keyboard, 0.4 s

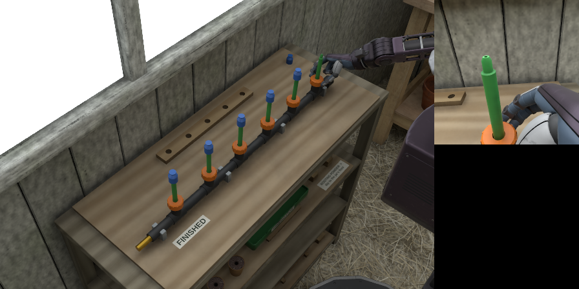R 308 988 1165, -61 71 -35, -50 0 87, 30, tips 9 19 103, 21 63 106, 5 63 105, -8 36 47, -18 35 43. Base. Camera 1960, 0 74 67, 100 -1 0

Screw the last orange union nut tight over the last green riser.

> z2 thumb -10 -28 9 index 3 19 5 middle 0 17 5
